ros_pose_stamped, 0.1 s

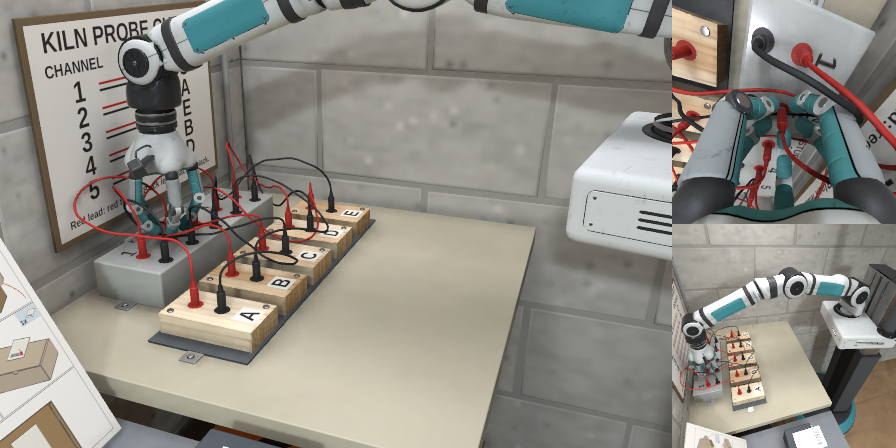R 767 209 89, 1 1 -100, 91 -42 0, 29, tips 0 -22 147, 21 -7 147, 13 18 146, -13 18 146, -22 -7 147. Base. Camera 34 858 468, 50 -78 -38, -84 -54 0
pose: {position: {x: 0.7675, y: 0.2094, z: 0.0891}, orientation: {x: -0.843, y: -0.539, z: -0.005, w: 0.002}}
gripper: {position: 0.0287}
thumb: {thumb_x: 0.0000, thumb_y: -0.0225, thumb_z: 0.1466}
index: {index_x: 0.0215, index_y: -0.0072, index_z: 0.1469}
middle: {middle_x: 0.0129, middle_y: 0.0180, middle_z: 0.1464}
ring: {ring_x: -0.0131, ring_y: 0.0182, ring_z: 0.1464}
little: {little_x: -0.0218, little_y: -0.0071, little_z: 0.1474}
base: {forward: 0.0000, left: 0.0000, turn_left: 0.000}

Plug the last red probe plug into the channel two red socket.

pose: {position: {x: 0.7668, y: 0.2071, z: 0.0912}, orientation: {x: -0.843, y: -0.538, z: -0.001, w: 0.002}}
gripper: {position: 0.0291}
thumb: {thumb_x: 0.0000, thumb_y: -0.0219, thumb_z: 0.1459}
index: {index_x: 0.0212, index_y: -0.0065, index_z: 0.1465}
middle: {middle_x: 0.0130, middle_y: 0.0184, middle_z: 0.1466}
ring: {ring_x: -0.0131, ring_y: 0.0184, ring_z: 0.1463}
little: {little_x: -0.0216, little_y: -0.0071, little_z: 0.1470}
